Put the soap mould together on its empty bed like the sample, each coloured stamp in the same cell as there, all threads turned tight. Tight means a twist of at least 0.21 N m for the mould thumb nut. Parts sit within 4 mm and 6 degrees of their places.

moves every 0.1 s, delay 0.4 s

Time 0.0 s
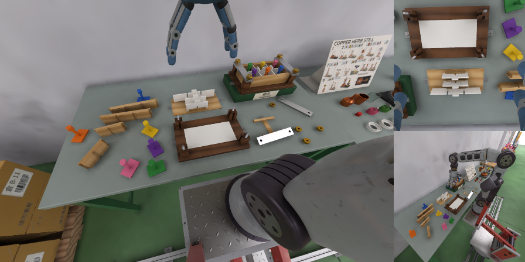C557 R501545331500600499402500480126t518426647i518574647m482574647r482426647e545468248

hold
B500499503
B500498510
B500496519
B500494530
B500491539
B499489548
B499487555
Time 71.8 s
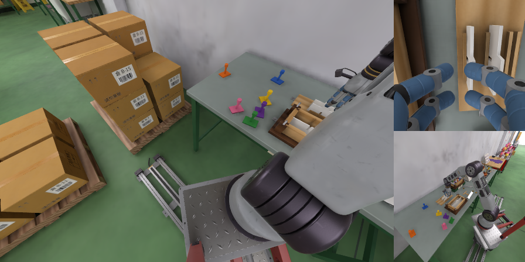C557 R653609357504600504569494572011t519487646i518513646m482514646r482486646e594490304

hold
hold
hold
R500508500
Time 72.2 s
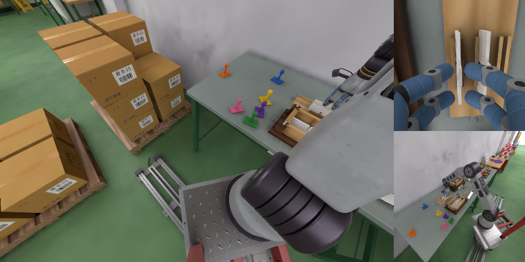C557 R654611359505600505569493572011t519487646i518513646m482514646r482486646e595491305

R500517500
R500521500
R500518500
R500512500
hold
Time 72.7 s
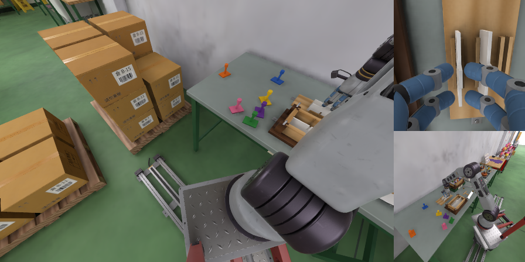C557 R654613359505600505569493572011t519487646i518513646m482514646r482486646e595491306

hold
hold
Rt500502500i500498500m500497500r500503500
R500501500t500504500i500496500m500496500r500504500
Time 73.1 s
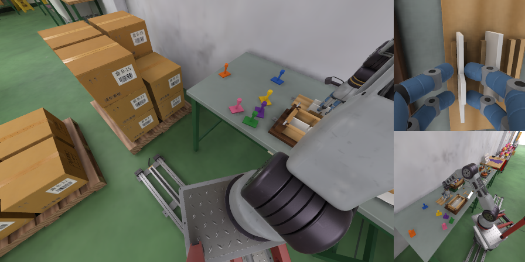C557 R654620359505600505569493572011t519487646i518513646m482514646r482486646e598495308

Rm500496500
Rt500504500i500496500m500495500r500504500
Rt500504500i500496500m500495500r500504500
Rt500502500i500496500m500495500r500504500
R500499500t500502499i500496498m500496498r500504498
R500493500t500506497i500490495m500490495r500510495
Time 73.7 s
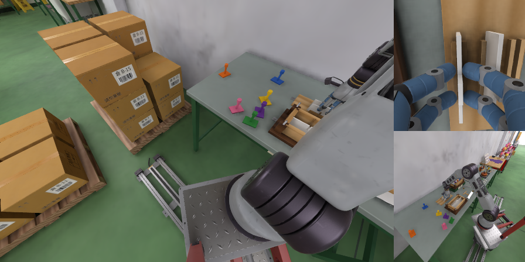C557 R654620359505600505569493572005t519490646i518511646m482511646r482489646e598495308

R499485498500501500500t500510495i500485492m500484492r500516492
R496473493500507500500t500511495m500484492r500516492
R493466485499516501500t500510495
R487466473499530502500
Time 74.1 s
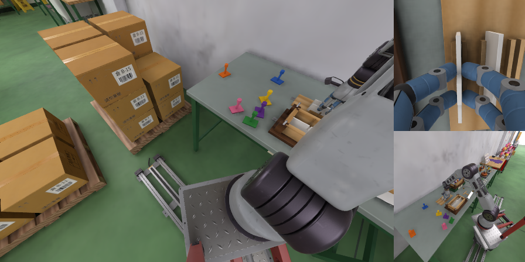C557 R654620359505600505569493572002t519491647i518509647m482509647r482491647e598495308

R482473463499542502500
R479480457499548502500
R478487455499551503500
R479492454500551503500
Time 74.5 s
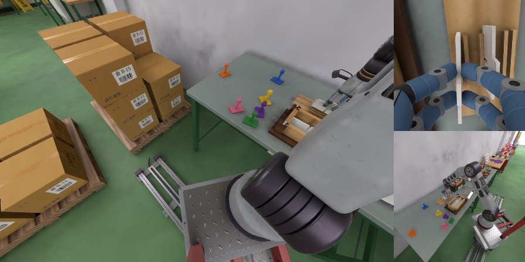C557 R652609356505600504577493563000t519492646i518508646m482508646r482492646e593489303

R480497457500549503500
R482501463500542502500
R486504470500534501500
R490506480500523501500
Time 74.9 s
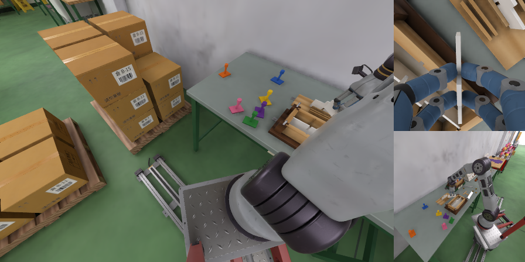C557 R644600338503600500600497499000t519492646i518508646m482508646r482492646e583479291

R495507489500513501500
R498505496
R500502499500501500500
hold
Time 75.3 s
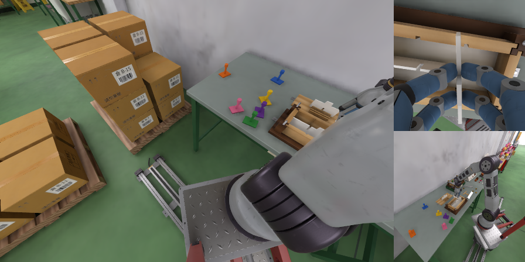C557 R635600321500600500577500437000t519492646i518508646m482508646r482492646e577473282

hold
R500502500
R500505500
R500506500
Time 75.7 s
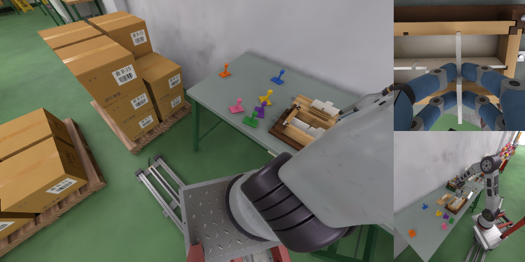C557 R634602319500600500572500431000t519492646i518508646m482508646r482492646e577473281

R500505500
R500505500
R500507500
R500514500
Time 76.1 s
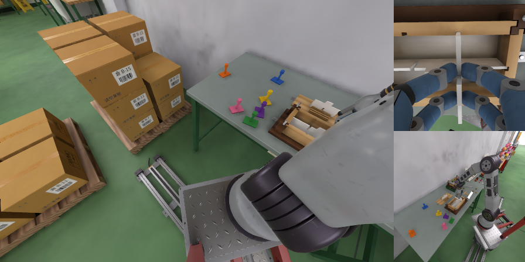C557 R634603319500600500572500431000t519492646i518508646m482508646r482492646e578474282

R500520500
R500521500
R500518500
R500514500
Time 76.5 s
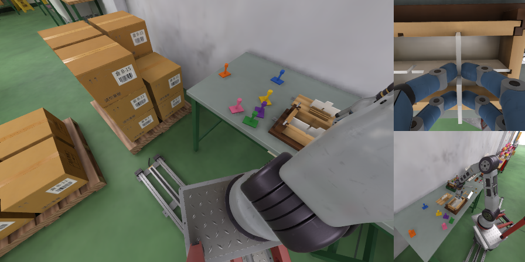C557 R634607319500600500572500431000t519492646i518508646m482508646r482492646e581475284

R500510500
hold
R500501500
R500500500
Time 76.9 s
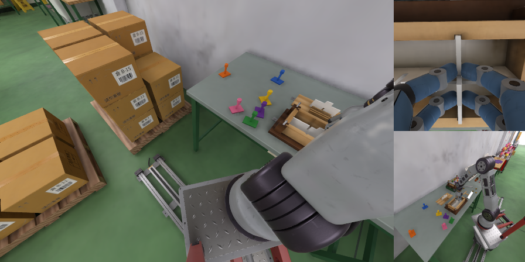C557 R634615319500600500572500431000t519492646i518508646m482508646r482492646e585478287

hold
Rt500507497i500490496m500489495r500511495
R500501500t500502499i500496499m500496499r500504499
Rt500499500i500501500m500501500r500499500
hold
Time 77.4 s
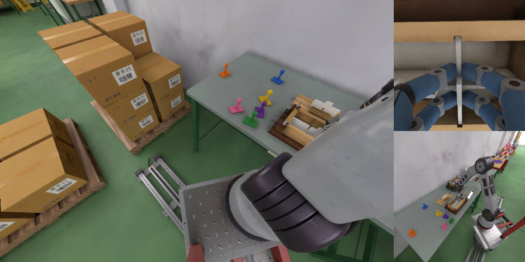C557 R634617319500600500572500431001t519491646i518508646m482508646r482491646e586479287

Rt500499500i500501500m500501500r500499500
Ri500501500m500501500
Rt500497500i500503500m500503500r500497500
R500499500
R500497500
R500493500m500502500
R500488501500499500500t500499500i500501500r500499500
R502481505500496500500r500499500
R506477510500491500500m500501500
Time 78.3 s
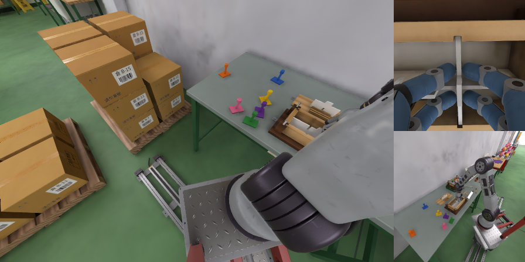C557 R634617319500600500572500431008t519488646i518512646m482511646r482488646e586479287

R512479521500481500500
R518486532500471500500i500501500
R523492541500462500500
R526495547500456500500
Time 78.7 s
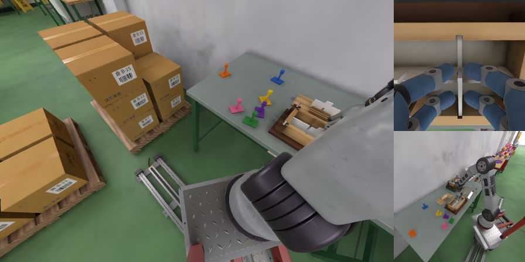C557 R635612319500600500574500433010t519487646i518513646m482513647r482487646e583477286

R528499550500454500500
R528502550500453500500
R527506548500455500500
R524508544500459500500
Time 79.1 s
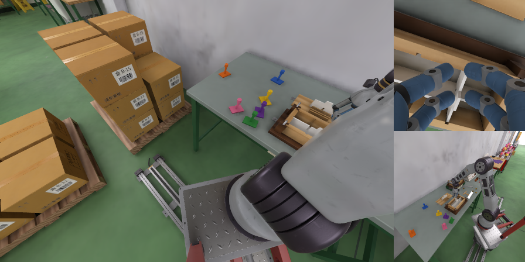C557 R642605332500600500595500468011t519487646i518514646m482514647r482486646e585479290

R520509535501467500500
R515510527501474500500
R510510517501483500500
R505509510500491500500
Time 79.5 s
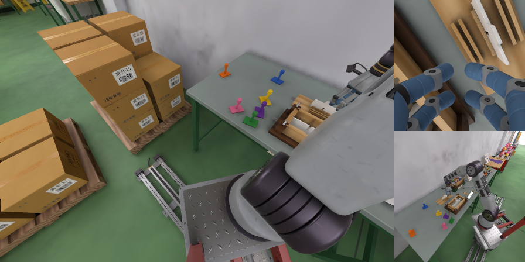C557 R654605354499600499593501536011t519487646i518514646m482514647r482486646e595490303

R502504504
hold
hold
hold
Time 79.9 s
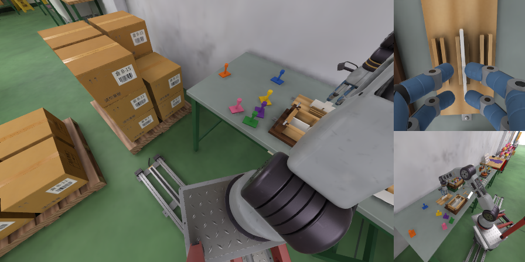C557 R661610366499600499572501570011t519487646i518514646m482514647r482486646e601499311

R500504500
R500508500
R500515500
R500519500
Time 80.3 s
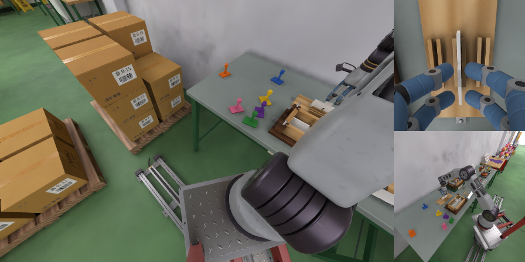C557 R661611367499600499570501572011t519487646i518514646m482514647r482486646e602500312

R500517500
R500511500
R500505500
hold
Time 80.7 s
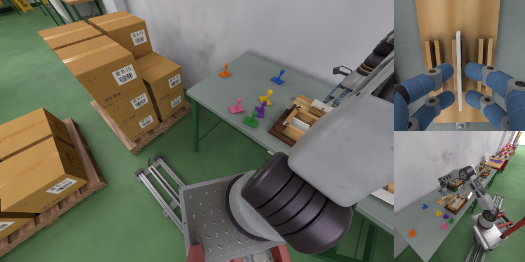C557 R661616367499600499570501572011t519487646i518514646m482514647r482486646e603502313

hold
R500500500t500502500i500498500m500497500r500503500
R500501500t500504500i500496500m500495500r500504500
Rr500504500
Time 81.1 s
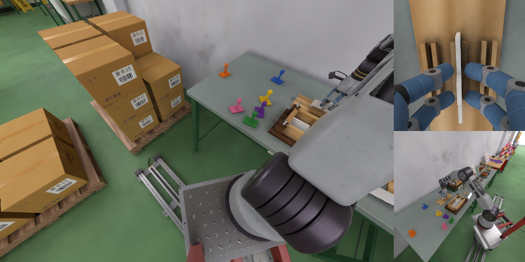C557 R661620367499600499570501572011t519487646i518514646m482514647r482486646e604504314

Rt500504500i500496500m500495500r500505500
Rt500504500i500496500m500495500r500505500
Ri500496500m500499500r500500501
R500499500t500502499i500496499m500495498r500504498
R500495500t500505497i500490496m500489495r500511495
R498488499500501500500t500510495i500485492m500483491r500517491
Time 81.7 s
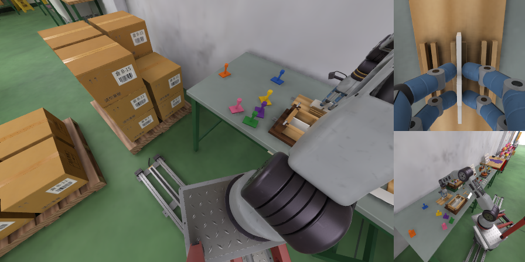C557 R661620367499600499570501572004t519490646i518511646m482510647r482490647e604504314

R495478496500506500500t500510495i500485492m500483491
R490470491500511500500
R481467483500521500500m500484492
R473468476500530500500
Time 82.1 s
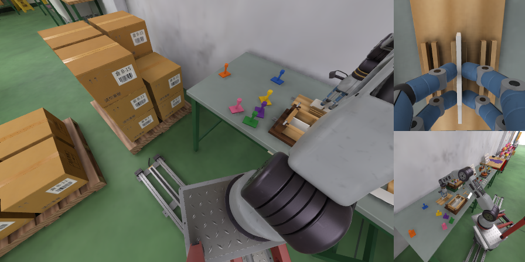C557 R661617367499600499570501571001t519492646i518508646m482508647r482492646e603503314

R466474470500537501500
R461481467500542501500
R459488464500545500500
R459493464499546500500
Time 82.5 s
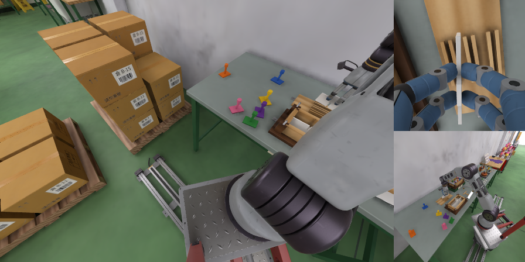C557 R655606362499600500585501553000t519492646i518508646m482508646r482492646e598495309

R461498466499544501500
R465502469500540501500
R471505475500532500500
R478507481500525500500
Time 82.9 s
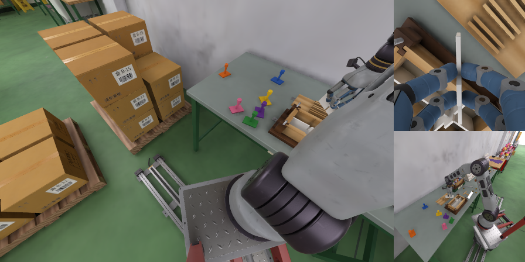C557 R638598347500600500600500492000t519492646i518508646m482508646r482492646e584481296

R486508488500516501500
R493507493499509501500
R497505497
hold
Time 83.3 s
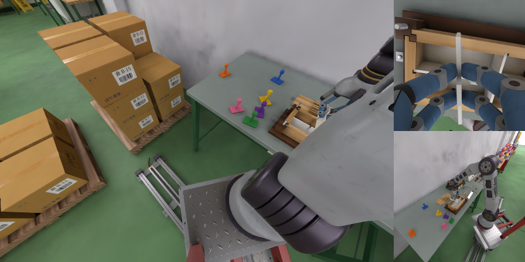C557 R624599335500600500581500441000t519492646i518508646m482508646r482492646e573473287

hold
hold
hold
R500502500501500500500
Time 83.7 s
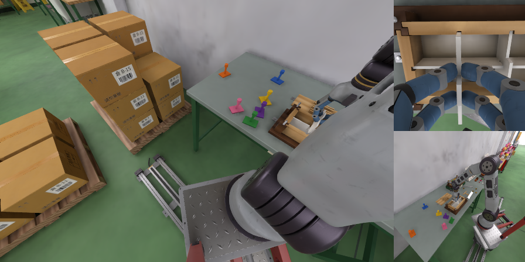C557 R621602332499600500573501432000t519492646i518508646m482508646r482492646e572473286

R501505500501501500500
R501506500
R500505500
R499505500
R500508500
R500514500
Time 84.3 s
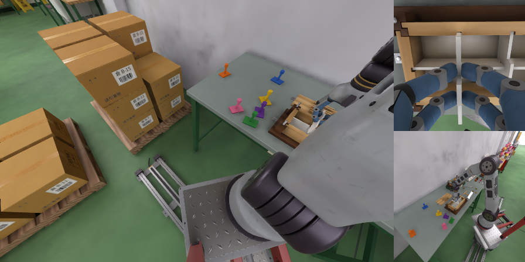C557 R621603332499600501573501431000t519492646i518508646m482508646r482492646e572473286

R500519500
R500520500
R500519500
R500515500
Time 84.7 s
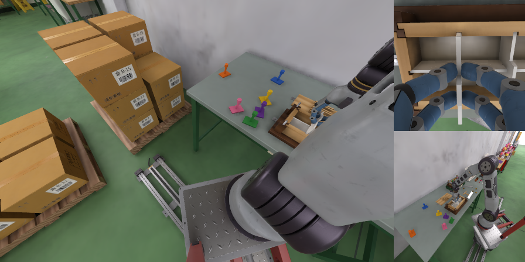C557 R621606332499600501573501431000t519492646i518508646m482508646r482492646e575474288

R500510500
R500505500
hold
hold
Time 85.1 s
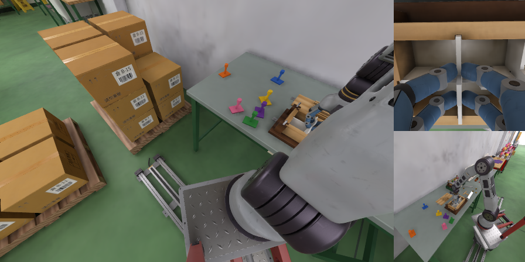C557 R621614332499600500573501431000t519492646i518508646m482508646r482492646e578477292

Rt500507497i500490496m500488495r500512495
R500501500t500503499i500496499m500496499r500504499
Rt500499500i500501500m500501500r500499500
hold
Rt500499500
Rt500499500i500501500m500501500r500499500
R500500500t500497500i500503500m500503500r500497500
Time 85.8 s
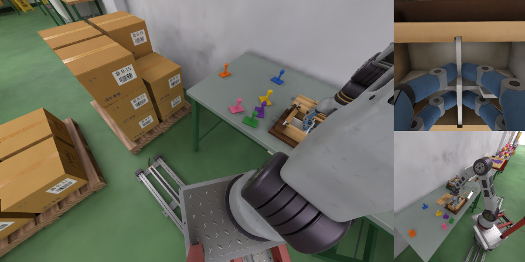C557 R621617332499600501573501431003t519491646i518509646m482509647r482491647e580478293

R500497500t500496500i500504500m500504500r500496500
R500491500t500498500i500503500
R500486500t500498500m500503500
R499484500
R500484500i500501500
R500490500
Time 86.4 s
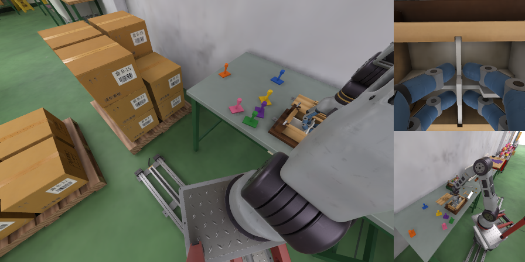C557 R621616332499600500573501431009t519487646i518512646m482512647r482488646e580478293

hold
hold
R496496503500501500500t500497500i500502500m500502500r500497500
R490491507500502500500t500494500i500506500m500506500r500494500
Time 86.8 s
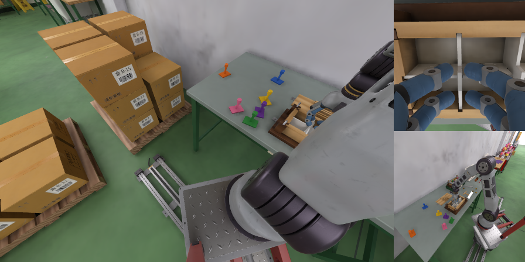C557 R621609332499600501573501431012t519486646i518514646m482514647r482486646e576475289

R478489516500504500500t500491500i500509500m500509500r500491500
R466490524500506500500t500489500i500511500m500511500r500489500
R456493531500508500500t500489500i500511500m500511500r500489500
R450496535500509500500r500492500
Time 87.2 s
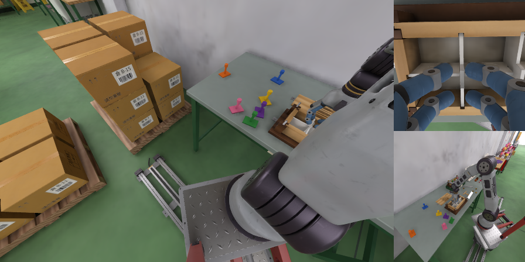C557 R619607333499600501572501430016t519484646i518516646m482516647r482484646e574474289

R448499536500509500500r500495500
R449502536500509501500
R453505533500508501500
R460508528500507501500
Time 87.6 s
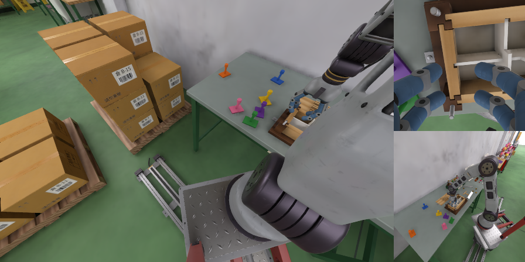C557 R601604346500600500563500423041t519471646i518528646m482528647r482472647e565473291

R473510519500505501500
R486510511500503500500
R494505504
R498502501
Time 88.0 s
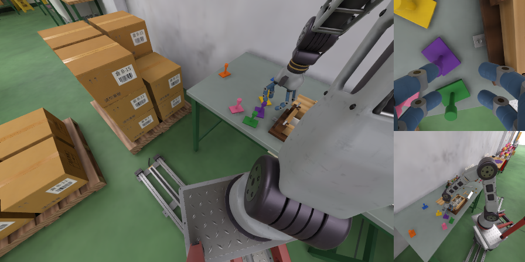C557 R583605358500600499555499416044t519470646i518529646m482530647r482470647e559474297

hold
hold
hold
hold
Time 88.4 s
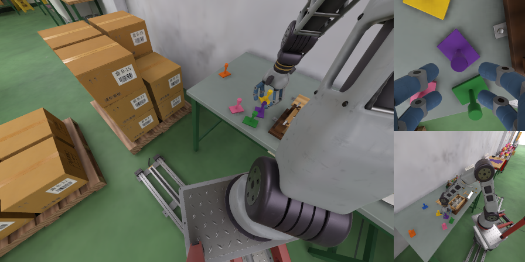C557 R577609362500600499551499414044t519470646i518529646m482530647r482470647e557475302

R500506500t500503500i500497500m500496500r500503500
R500513500t500506500i500494500m500493500r500507500
R500517500t500509500i500490500m500490500r500510500
R500515500t500511500i500489500m500489500r500512500
R500509500t500511500i500489500m500489500r500512500
Rt500502500i500497500m500496499r500504499
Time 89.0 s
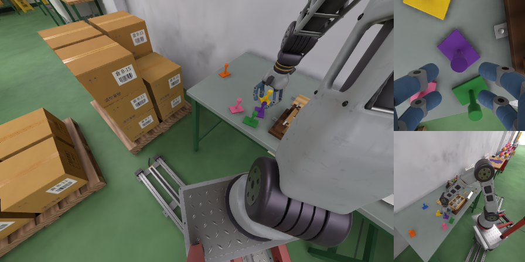C557 R577609362500600499551499414043t519470646i518529646m482529647r482470647e558476303

Rt500504498i500492497m500491497r500508497
Rt500507497i500488495m500488495r500511495
Rt500509497
Ri500489496
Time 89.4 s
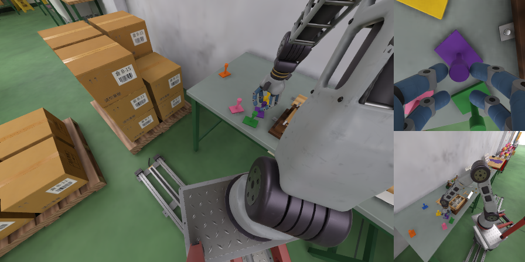C557 R577615362500600499551499414020t519482646i518518646m482518647r482482647e559478307

R500499500t500509497i500488496m500496499r500504499
R501494500
R502487498500498500500
R507477493500493500500
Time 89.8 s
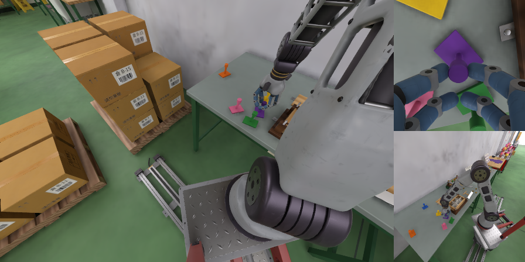C557 R577615362500600499551499414017t519483646i518516645m482507643r482493643e559478307

R513469486500487500500
R522465477500479500500
R529466470500472500500
R534470465500467501500
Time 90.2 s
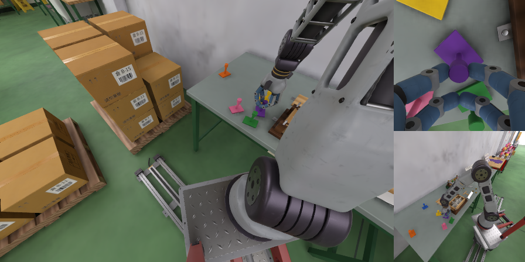C557 R578613362500600499552499415017t519484646i518516646m482506643r482493643e559477305

R537475462500464501500
R538482461500463500500
R537488462499463499500
R532496467499468500500
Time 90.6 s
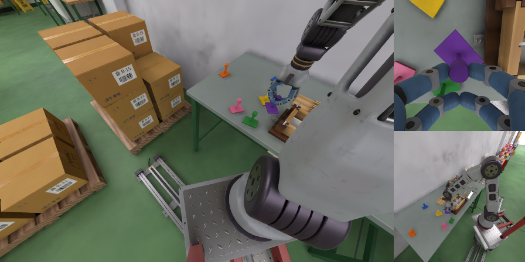C557 R586599353500600500575500434017t519484646i518516646m482506643r482493643e558471290

R525503475499475500500
R515508485499484499500
R507510492500492499500
R503507497500497500500
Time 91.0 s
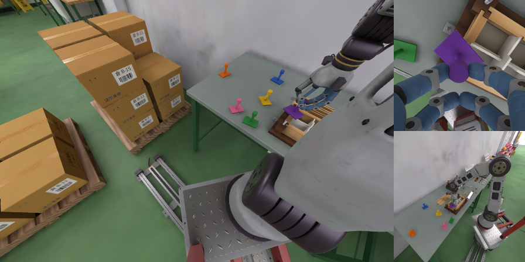C557 R604590335499600500599501488017t519484646i518516646m482506643r482493643e558468277

hold
hold
hold
R500502500
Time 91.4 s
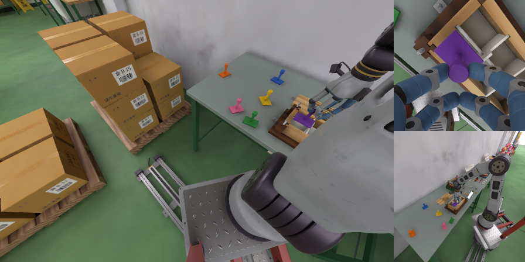C557 R610593329498600500600502509017t519484646i518516646m482506643r482493643e561468278

R500504500499501499500
R500505500
R499504500
R500505500
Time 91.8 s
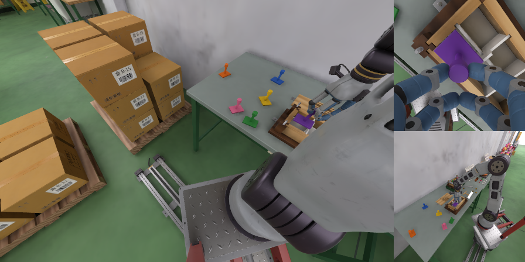C557 R610593329498600499600502509017t519484646i518516646m482506643r482493643e561469278

R500507500
R500514500
R500520501
R500521501
